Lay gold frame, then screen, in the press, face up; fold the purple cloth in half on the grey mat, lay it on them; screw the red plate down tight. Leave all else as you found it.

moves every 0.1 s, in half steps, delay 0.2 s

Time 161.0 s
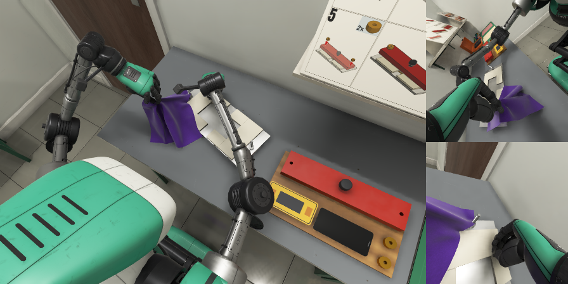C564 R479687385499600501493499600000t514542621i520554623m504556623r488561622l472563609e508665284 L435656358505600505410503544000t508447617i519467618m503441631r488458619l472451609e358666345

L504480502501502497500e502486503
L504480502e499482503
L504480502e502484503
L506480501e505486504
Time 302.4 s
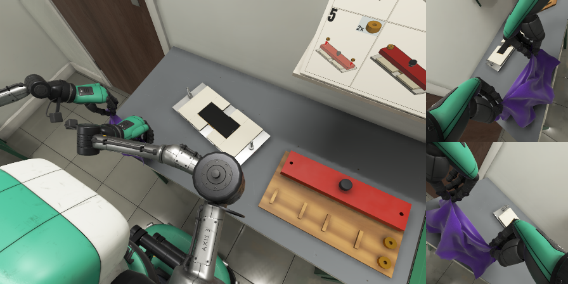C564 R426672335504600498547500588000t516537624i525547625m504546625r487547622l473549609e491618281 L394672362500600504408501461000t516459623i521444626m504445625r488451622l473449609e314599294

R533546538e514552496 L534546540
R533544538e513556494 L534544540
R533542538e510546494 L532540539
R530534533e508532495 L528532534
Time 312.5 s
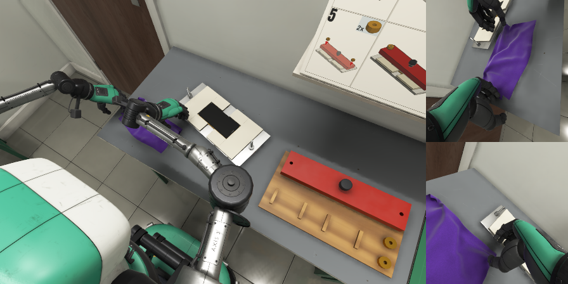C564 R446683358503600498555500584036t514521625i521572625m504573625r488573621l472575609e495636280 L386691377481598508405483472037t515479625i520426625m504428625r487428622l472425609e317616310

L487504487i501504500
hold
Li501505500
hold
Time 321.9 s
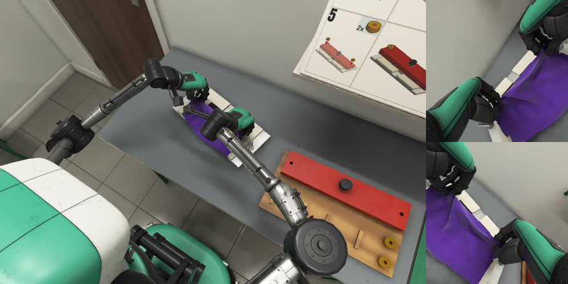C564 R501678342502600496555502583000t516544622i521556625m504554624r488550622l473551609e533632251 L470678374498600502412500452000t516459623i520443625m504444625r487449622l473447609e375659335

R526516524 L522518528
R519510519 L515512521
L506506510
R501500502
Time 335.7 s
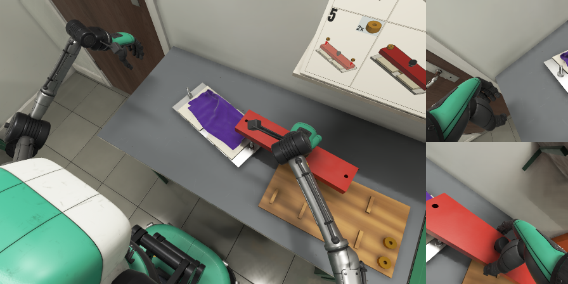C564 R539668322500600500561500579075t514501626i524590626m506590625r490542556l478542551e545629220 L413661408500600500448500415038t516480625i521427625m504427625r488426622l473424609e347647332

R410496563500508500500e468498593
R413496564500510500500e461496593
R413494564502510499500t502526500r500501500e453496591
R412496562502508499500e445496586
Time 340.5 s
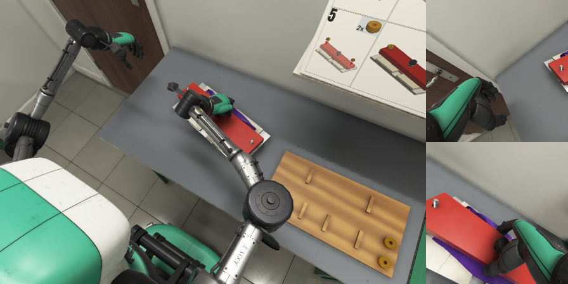C564 R486684361500600500572500569075t515500626i524590626m506590625r490543556l478542551e514635271 L413661408500600500448500415038t516480625i521427625m504427625r488426622l473424609e347647332

R500500500
hold
Rt501529499i499484500m500485498
R500496500
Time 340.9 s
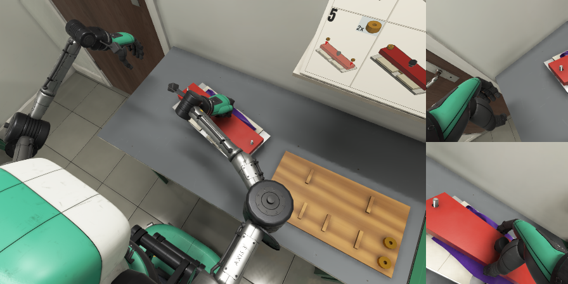C564 R486685361500600500572500569074t515500625i524590625m506590625r490543556l478542551e514635271 L413661408500600500448500415038t516480625i521427625m504427625r488426622l473424609e347647332

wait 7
R499500498t501528499m500486498
Rt501519501i499492501m500492500r500499502l500500501
R499502498t500503501i500504501m500504500r500499504l501499503
Rt500493499i500510500m500511500r500498508l501498507
Rt500491499i500511499m500511500r500499505
Rt500492499i500507499r500500502l500499504
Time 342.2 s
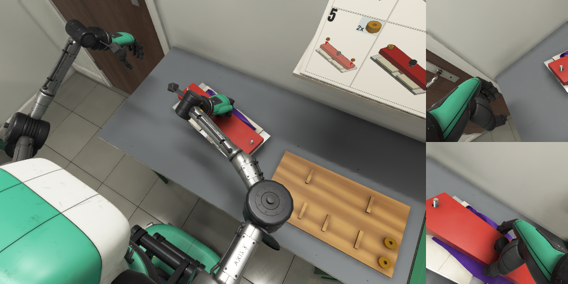C564 R486685361500600500572500569076t515500625i524592626m506591625r490542558l478541553e514635271 L413660408500600500448500415038t516480625i521427625m504427625r488426622l473424609e347647332

Rt500497500i500502500m500502500r500500502
Rl500500501
Rt500501500
Rr500500501
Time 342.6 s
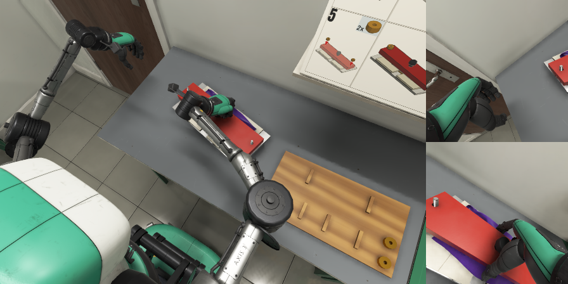C564 R486685361500600500572500569096t515491624i524602625m506602626r490541564l478539559e514635271 L413661408500600500448500415038t516480625i521427625m504427625r488426622l473424609e347647332

R500494500
R500476500
R500456500
R500438500
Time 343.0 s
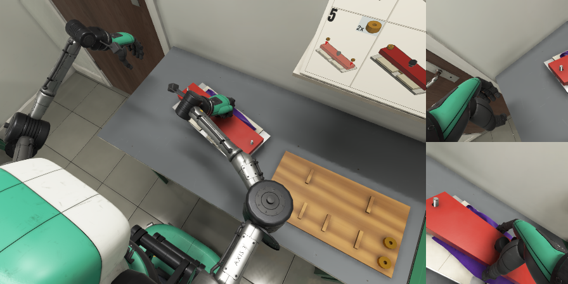C564 R486685361500600500572500569094t515492624i524602626m506602626r490541565l478539559e514635271 L413661408500600500448500415038t516480625i521427625m504427625r488426622l473424609e347647332

R500432500
R500440500
R499458498
R500478500
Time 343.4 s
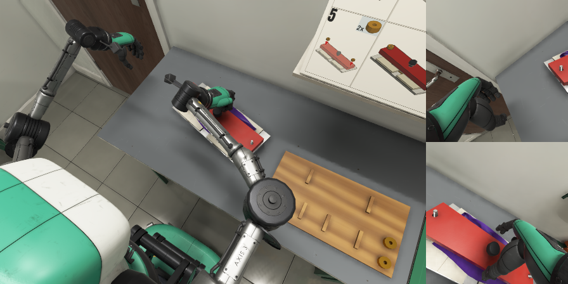C564 R486673361500600500572500569094t515492624i524602626m506602626r490541565l478539559e514630271 L413660408500600500448500415038t516480625i521427625m504427625r488426622l473424609e347647332

R500492500
Re502492499
hold
hold
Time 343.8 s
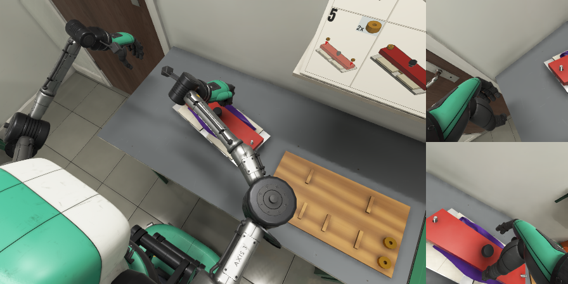C564 R486668361500600500572500569094t515492624i524602626m506602626r490541565l478539559e514628271 L413661408500600500448500415038t516480625i521427625m504427625r488426622l473424609e347647332

B501500500
B506500500
B513500500
B520500500
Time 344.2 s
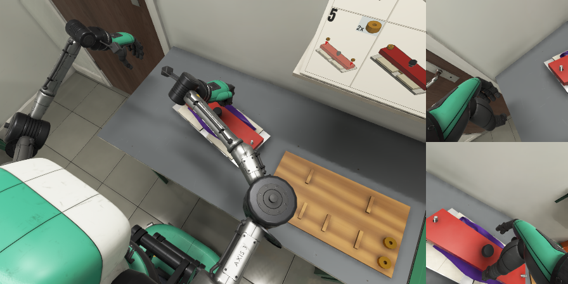C564 R486668361500600500572500569094t515492624i524602626m506602626r490541565l478539559e514627271 L413660408500600500448500415038t516480625i521427625m504427625r488426622l473424609e347647332

B523500501
B521500501
B514500500
hold
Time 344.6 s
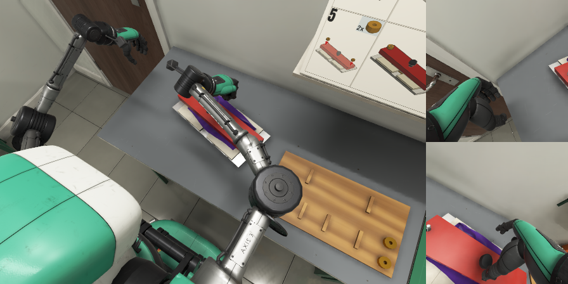C564 R489667366500600500572500569095t515492624i524602626m506602626r490541565l478539559e518627278 L416660413500600500448500415038t516480625i521427625m504427625r488426622l473424609e350647339

hold
hold
hold
hold
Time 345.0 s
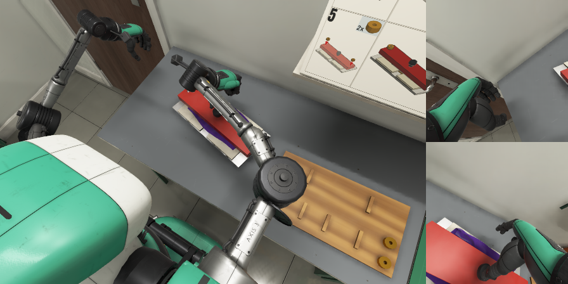C564 R492668371500600500572500569094t515492624i524602626m506602626r490541565l478539559e520627281 L419661418500600500448500415038t516480625i521427625m504427625r488426622l473424609e352647342

hold
hold
hold
Lt499502500i500497501m500499500
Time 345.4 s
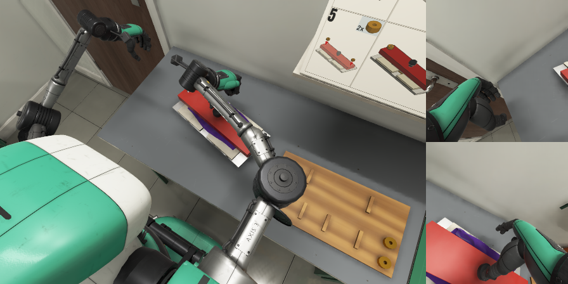C564 R492668371500600500572500569094t515492624i524602626m506602626r490541565l478539559e520627281 L419661418500600500448500415038t516480625i521427625m504427625r488426622l473424609e352647342

Lt499510501i501488502m500493501r500508496l500503499
Lt499521501i501481501m501481501r501526482l503519494
Lt500524499i502475498m502474500r502533461l506532479
Lt501518499m502476499r503522456l506531458
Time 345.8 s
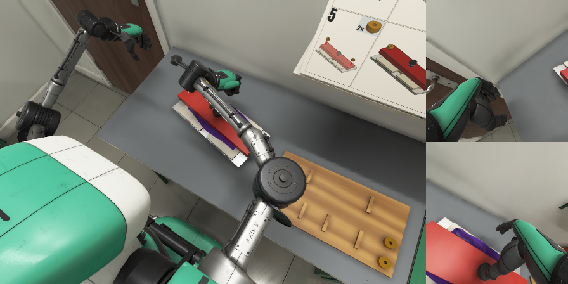C564 R492668370500600500572500569094t515492624i524602626m506602626r490541565l478539559e520627281 L419661418500600500448500415045t515483625i521422627m504425626r488429621l473425609e352647342

Lt501513498r501506468l504515460
Li501496499r500500485
Li501497499
Rt500502501i500501500 Lm500499500r500500498l500500497
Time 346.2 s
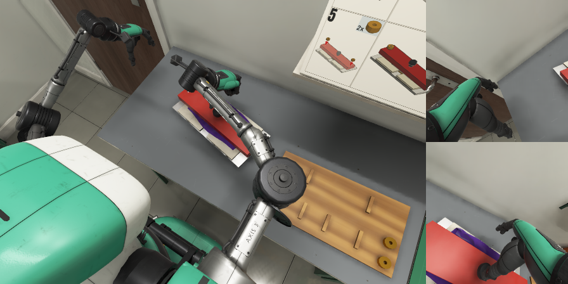C564 R492668370500600500572500569094t515492624i524602626m506602626r490541565l478539559e520627281 L419660418500600500448500415096t515509624i523397625m506396626r490461572l479462568e352647342

R511500484500502500500t500508500i500495500m500494500 Li500499500r500500498
R527500464t500512500i500490500m500489500 Lr500499499
R548500442500504500500m500489499
R561500424500506500500t500509500i500496498m500488500
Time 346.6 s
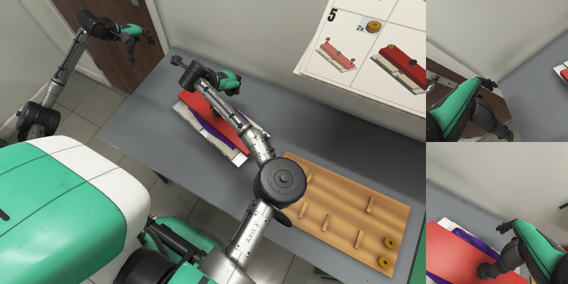C564 R492668370500600500572500569094t515493625i524602626m506602626r490541565l478539559e521627280 L419661418500600500448500415096t516512623i524394624m506394626r490460567l479461560e352647342

R567500414498508501500t500512500i500494499m500488500e568502427
R568500413498508501500t500512500i500490500m500488500e564498420
R568498413498508501500t500509500i500489500m500495500e558500415
R570500412498508501500t500502500i500490500m500495500e551502412
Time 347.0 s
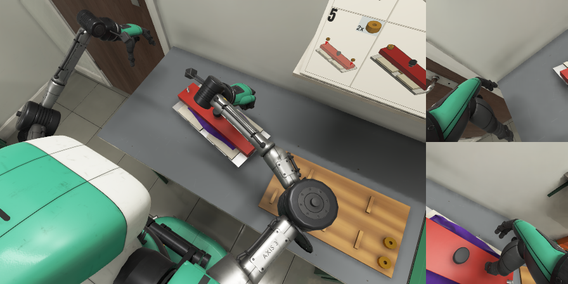C564 R503668357500600501575499566067t515507625i524591626m506586625r490541565l478539559e534628267 L419661418500600500448500415096t516512623i524394624m506394626r490460566l479461560e352647342

R570500412497508499500t500502500i500495500e545502409
R570500412497508499500t500500499i500499500m500499500e537500404
R570500412498508501500t500510498i500496499m500496499r500500499l501500499e529498399
R570500412498508501500t500499500i500499500m500499500r500500501l501500500e523498394
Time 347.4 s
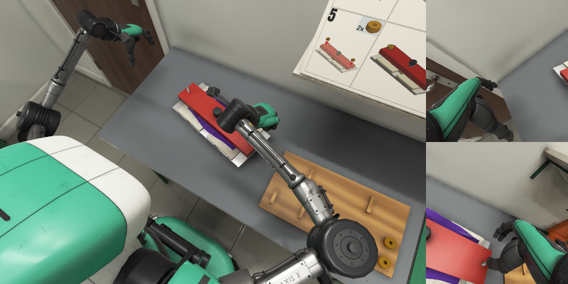C564 R519668336500600500579500561045t515517625i524577626m506576625r490541565l478539559e546629248 L419661418500600500448500415096t516512623i524394624m506394626r490460566l479461560e352648342

R568500413498508501500t500498501i500499500m500501500e514498394
R568500413498508501500t500496501m500502501
R568500413499508498500m500501500
R568500413499508498500
